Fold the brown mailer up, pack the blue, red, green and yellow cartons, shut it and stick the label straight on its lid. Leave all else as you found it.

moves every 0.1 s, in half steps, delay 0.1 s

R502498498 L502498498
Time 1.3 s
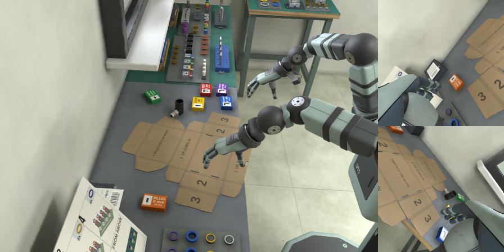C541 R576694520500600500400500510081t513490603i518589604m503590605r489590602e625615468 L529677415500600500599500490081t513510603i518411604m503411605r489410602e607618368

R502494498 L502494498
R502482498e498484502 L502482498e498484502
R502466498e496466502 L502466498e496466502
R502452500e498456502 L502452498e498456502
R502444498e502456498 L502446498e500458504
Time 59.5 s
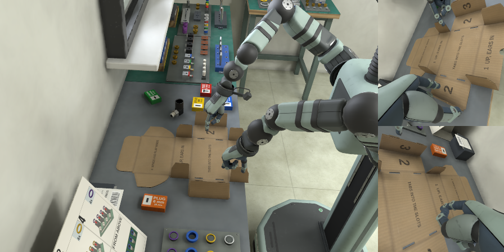C541 R532704493524597511412526460000t527565579i524592602m505534554r492532550e584619543 L542702431522597487583474450035t520485608i515411604m505465559r492468553e593607385

Lr500499502
hold
Li500497499
Rt500500501
Rt500490511i499500500m500498507r500499502 Lt500501500
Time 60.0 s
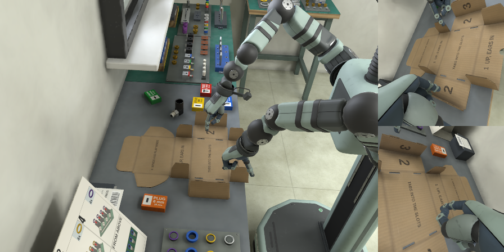C541 R532704493524597511412526460000t527565579i524592602m505534554r492532550e584619543 L542702431522597487583474450059t512510603i513414605m505464562r492467555e593607385

Rt496468524i496499501m500503527r500496515
Rt491444526i495498502m499526546r499515544
Rt489439516i495497502m498555544r498544551
Rt488449503m499553526r498556537
Rr499545513
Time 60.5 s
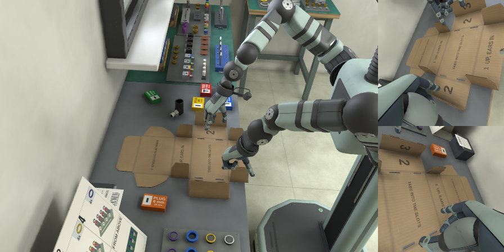C541 R532704493524597511412526460055t519511607i519590604m503566604r490552599e584619543 L542702431522597487583474450060t512511603i513412604m505464562r492467555e593607385

Rm500514499r500522500
Rr500512498
R501502492500494498500 L506500505500506504500t500495501i500503501
R494506467503476494500 L512502516500522514500t500492501i500506501
R488512446507460493500 L517504524501536524500t500489501i500509501
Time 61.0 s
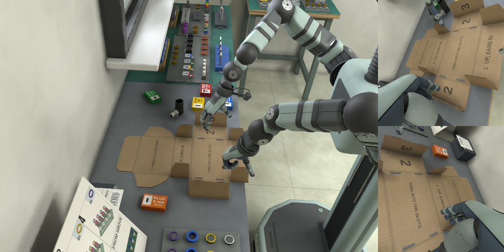C541 R532704492524596512414527457081t513490603i518589604m503589605r490589602e584619543 L543702431519597486581476447058t512509603i513414605m505464562r492467555e593607385

R487514438507454493500 L519508524503540529500t500489501i500510500
R487518438507454493500 L522508523503540529500i500507499
R487524442507456493500 L523508525503542527500
R491534453505464493500 L521506527503542529500t500497498i500504499
R495548473502480496500 L521508527503540529500t500494499i500506500
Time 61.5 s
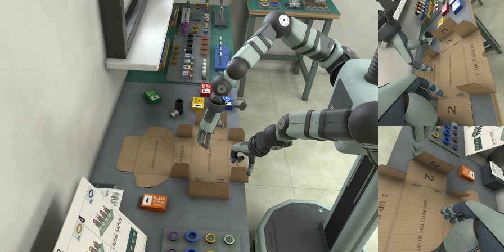C541 R527709477523593528440536428081t513490603i518589604m503590605r490590602e578623525 L547704438489598486559495420038t513496605i513427606m505464562r492467555e595609380

R499556492e482544486 L521508525501540528500t500491500i500509500
R502560502500498500500e482546498 L521508525501540528500t500489500i500511500
R504554504 L519508526503542527500t500489500i500510500
R504540500 L519508524503542527500t500491500i500505500
R502528500 L516512518501534524500t500500499i500504499
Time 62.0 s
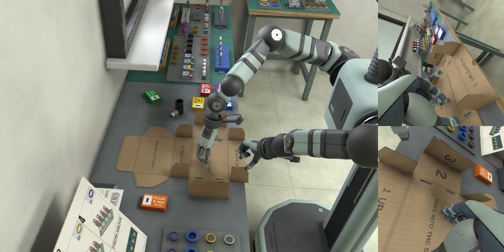C541 R527724475523592531446538425081t513490603i518589604m503590605r490590602e573634520 L551707445461592497525508404019t513483605i513440606m505464562r492467555e594616372

R502520500 L511520511500518514500t501488497i502516496m500500499r500499499
R504522504 L505530507t500499500i500501500m500500501r500499500
R505528507 L500534502t500495499i500504499m500499500
R505530507m500505501 L498536502t499503501i498493501m500500501r500500501
R507530509m500507501 L498536502i499496501
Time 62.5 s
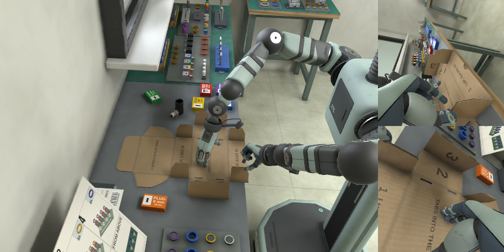C541 R526727474520594528445535424081t513490603i518588605m504584604r490590602e572637519 L552713447453588503513510401010t513477604i514447604m505463562r492466555e590625369

Rm500509501 L498536500
Ri499502499m500511501 L498536500e487534494
Ri499503499m499512501 L498530500
R509528509m499514500
Ri499505498m499516500
